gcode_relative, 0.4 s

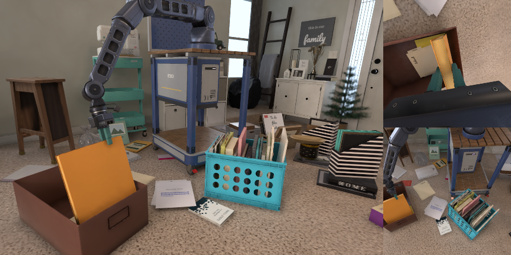R 503 -848 414, 27 11 -96, 88 36 29, 23. Camera 1470 -1081 743, -79 55 -27, 57 82 2

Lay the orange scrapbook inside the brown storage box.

G91 G1 X-28.1 Y-11.9 Z-34.4 A1.9 B-4.5 C0.1 S0.0
